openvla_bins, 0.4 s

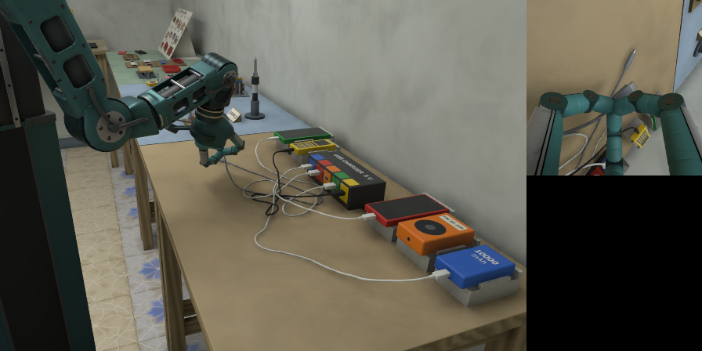R -99 -54 1072, 14 43 89, 56 -78 29, 0, tips 0 -9 137, 5 3 135, -8 5 137. Base. Camera 1296, 2 -91 -41

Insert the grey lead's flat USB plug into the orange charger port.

152 136 108 130 171 164 12 128 128 128 128 128 128 128 128 128 128 128 128
